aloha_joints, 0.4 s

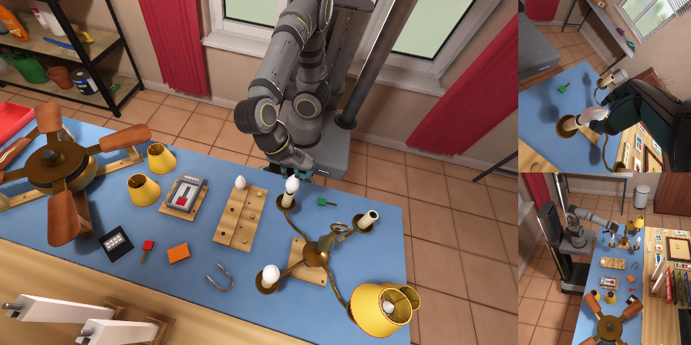R joints -80 -13 -90 109 24 80 -109, 368 7 1016, 1 1 -100, -6 100 1, 21, tips 13 16 104, 12 63 106, 6 37 62. Torso joints 497. Base. Camera 704 -23 1511, -54 -10 -83, -27 96 6
[-1.396, -0.225, -1.571, 1.910, 0.421, 1.396, -1.901, 0.26, 0.013, 0.016, 0.104, 0.012, 0.063, 0.106, 0.006, 0.037, 0.062, 0.497, 0.000, 0.000, 0.000]

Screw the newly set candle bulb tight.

[-1.895, -0.520, -1.793, 1.709, 0.068, 1.630, -2.038, 0.26, 0.013, 0.015, 0.104, 0.012, 0.062, 0.106, 0.006, 0.037, 0.062, 0.497, 0.000, 0.000, 0.000]
